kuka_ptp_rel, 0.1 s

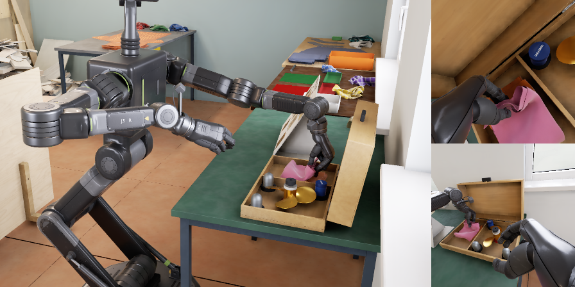R joints 142 87 -141 135 79 -29 68, 392 -197 1041, 6 71 -70, 100 -1 8, 30, tips 15 25 124, 23 70 126, 6 69 125, -10 40 66, -22 39 60. L joints 76 7 -57 34 52 -82 19, 637 137 857, -44 3 -90, -90 4 44, 0, tips 14 -37 126, 25 -53 126, 7 -52 126, -10 -43 56, -22 -42 51. Torso joints 283. Base. Camera 785 -1477 1556, -28 89 -36, 95 31 2

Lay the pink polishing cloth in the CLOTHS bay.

L: GRIP(0.0)
L: SET_thumb({thumb_x -0.5, thumb_y 6.5, thumb_z 1.6})
L: SET_index({index_x 1.4, index_y -4.7, index_z 1.5})
L: SET_middle({middle_x 0.5, middle_y -5.3, middle_z 1.2})
L: SET_ring({ring_x 0.3, ring_y -0.1, ring_z 1.9})
L: SET_little({little_x 0.1, little_y 0.5, little_z 2.5})
